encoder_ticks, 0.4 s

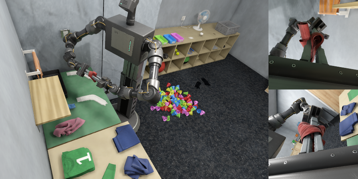R joints 28 50 -55 116 -25 28 89, 389 -84 1151, -1 100 0, 71 0 -71, 8. L joints 65 33 -115 114 22 11 -138, 391 -50 1153, 0 -100 0, 97 0 24, 12. Torso joints 938. Base. Camera 1138 690 2058, -65 -32 -69, -56 81 15
2364,2615,1427,3364,1762,2362,3062,8,2791,2419,736,3341,2296,2170,474,12,938,0,0,2048

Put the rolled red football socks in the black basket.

2364,2612,1427,3365,1763,2357,3063,8,2792,2433,733,3348,2293,2180,469,6,938,0,0,2048
